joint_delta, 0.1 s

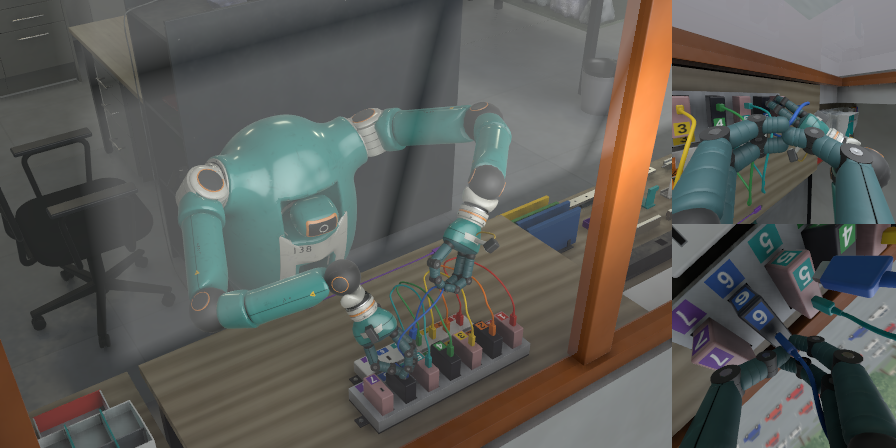R joints 71 39 -37 92 54 -82 -3, 621 -89 107, 49 26 -83, 43 75 50, 0, tips 0 -2 140, 12 13 145, -12 0 141. L joints 113 54 -86 77 -50 51 -50, 603 16 258, 24 -66 -71, -6 -74 67, 0, tips 0 7 129, 12 -3 130, -12 -2 130. Torso joints 468. Base. Camera 1536 -782 1233, -71 43 -55, 54 84 -4

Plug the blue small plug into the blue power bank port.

R485499500496498517496500t500524482i500471485m500484490 L501500501498500502499500t500488492i500510494m500509494 B500500500
